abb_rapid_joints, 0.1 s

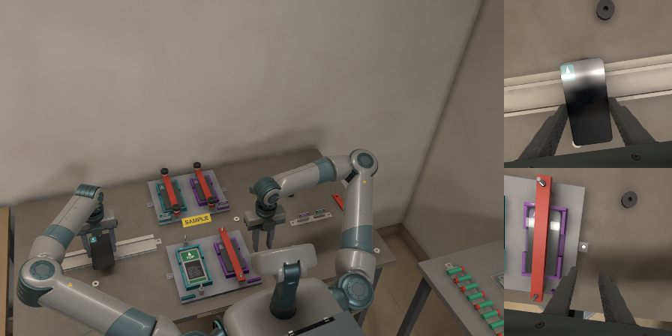R joints 113 36 -89 130 114 -88 100, 415 -123 92, 0 0 -100, -9 -100 0, 38. L joints 121 50 -120 92 109 -84 31, 630 384 55, 1 0 -100, -8 -100 0, 71. Torso joints 507. Base. Camera -544 415 1379, 68 -34 -65, -41 -91 5
T_ROB_R: MoveAbsJ [113.2,35.7,-89.3,130.3,113.5,-88.4,99.7], vmax, fine, tool0;
T_ROB_R: g_MoveTo 37.5;
T_ROB_L: MoveAbsJ [120.7,50.4,-119.9,91.7,108.6,-84.1,30.6], vmax, fine, tool0;
T_ROB_L: g_MoveTo 71.2;
Set_torso [506.8];
Set_base [0.0,0.0,0.0];

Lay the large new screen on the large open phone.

T_ROB_R: MoveAbsJ [113.9,46.4,-88.8,135.5,115.1,-91.1,95.1], vmax, fine, tool0;
T_ROB_L: MoveAbsJ [124.0,48.7,-119.1,100.2,111.1,-83.9,40.1], vmax, fine, tool0;
T_ROB_L: g_MoveTo 65.5;
Set_base [0.0,0.1,0.0];
